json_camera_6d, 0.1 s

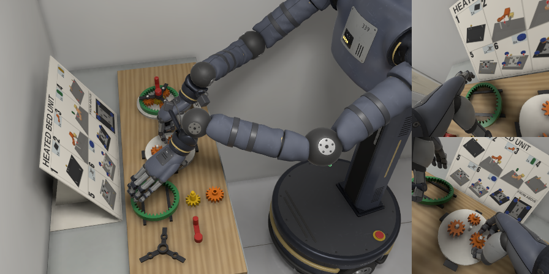R -98 5 1436, 5 81 58, -98 15 -13, 20, tips 15 21 124, 15 69 126, 7 44 65, -10 42 58, -21 41 53. L -128 116 1279, -6 59 80, 82 -43 38, 96, tips 15 36 106, 21 -130 107, 4 -130 109, -12 -130 106, -30 -123 85. Camera 1096, -1 -68 -73
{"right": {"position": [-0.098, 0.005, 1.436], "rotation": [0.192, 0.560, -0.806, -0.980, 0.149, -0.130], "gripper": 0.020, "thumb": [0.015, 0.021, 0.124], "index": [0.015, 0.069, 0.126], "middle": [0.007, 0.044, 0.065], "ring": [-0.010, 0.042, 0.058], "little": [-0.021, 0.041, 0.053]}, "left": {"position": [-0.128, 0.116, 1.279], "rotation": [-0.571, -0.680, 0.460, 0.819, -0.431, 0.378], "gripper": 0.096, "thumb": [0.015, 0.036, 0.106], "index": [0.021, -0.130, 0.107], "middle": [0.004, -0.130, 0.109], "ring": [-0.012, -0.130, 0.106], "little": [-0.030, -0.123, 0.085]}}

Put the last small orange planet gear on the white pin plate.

{"right": {"position": [-0.099, 0.006, 1.437], "rotation": [0.201, 0.559, -0.804, -0.978, 0.155, -0.136], "gripper": 0.021, "thumb": [0.015, 0.019, 0.124], "index": [0.015, 0.071, 0.126], "middle": [0.007, 0.044, 0.065], "ring": [-0.010, 0.042, 0.058], "little": [-0.021, 0.041, 0.053]}, "left": {"position": [-0.136, 0.143, 1.279], "rotation": [-0.562, -0.687, 0.460, 0.824, -0.421, 0.378], "gripper": 0.096, "thumb": [0.015, 0.037, 0.106], "index": [0.021, -0.130, 0.107], "middle": [0.004, -0.130, 0.108], "ring": [-0.012, -0.131, 0.105], "little": [-0.030, -0.126, 0.083]}}
